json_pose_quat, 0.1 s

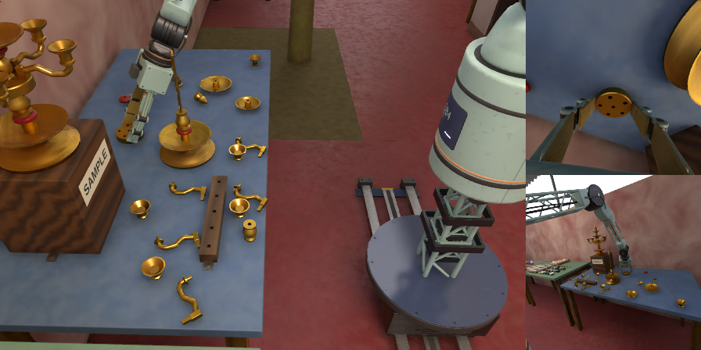R 1060 -134 32, 45 21 -87, -42 91 0, 87. Base. Camera 595 912 784, 3 -74 -67, -100 -4 0
{"arm": {"position": [1.060, -0.134, 0.032], "rotation": [0.253, -0.205, 0.944, 0.056], "gripper": 0.087}, "base": [0.000, 0.000, 0.000]}

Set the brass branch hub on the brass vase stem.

{"arm": {"position": [1.060, -0.134, 0.035], "rotation": [0.252, -0.206, 0.944, 0.056], "gripper": 0.077}}
